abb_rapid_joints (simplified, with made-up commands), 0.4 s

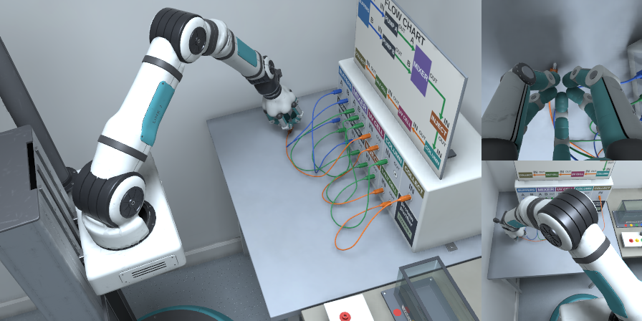R joints -39 51 89 153 -23 -37, 610 382 52, 36 5 -93, 15 -99 0, 14, tips 0 -17 144, 14 -5 143, 8 12 143, -8 11 143, -13 -4 143. Torso joints 714. Camera 163 -771 1170, 16 68 -72, 94 -33 -10
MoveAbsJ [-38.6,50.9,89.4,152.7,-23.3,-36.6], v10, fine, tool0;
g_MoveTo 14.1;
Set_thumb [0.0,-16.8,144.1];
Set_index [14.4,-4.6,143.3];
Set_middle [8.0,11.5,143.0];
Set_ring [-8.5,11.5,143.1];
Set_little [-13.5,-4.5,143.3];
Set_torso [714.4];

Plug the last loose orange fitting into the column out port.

MoveAbsJ [-39.2,50.2,88.7,157.5,-30.2,-47.7], v60, fine, tool0;
g_MoveTo 23.9;
Set_thumb [0.0,-20.4,147.0];
Set_index [19.2,-6.1,146.7];
Set_middle [11.6,15.9,146.8];
Set_ring [-12.0,15.8,146.8];
Set_little [-18.8,-6.3,147.1];
